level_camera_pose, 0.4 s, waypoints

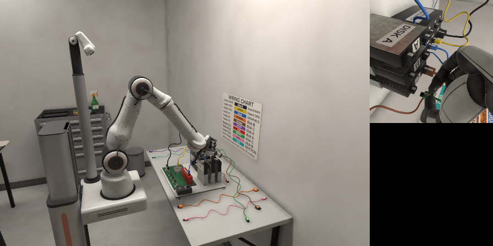R 213 613 1324, 83 50 25, -34 9 94, 0, tips 24 50 155, 26 79 158, 9 64 89, -15 61 79, -31 60 72. Base. Camera 814, 0 29 96, 100 1 0
R553653581583550525466509594000t500500500i500500500m500500500r500500500l500500500 B500500500

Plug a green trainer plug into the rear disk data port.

R553654581582551527464509593000t503518491i503484491m500500499l500500499
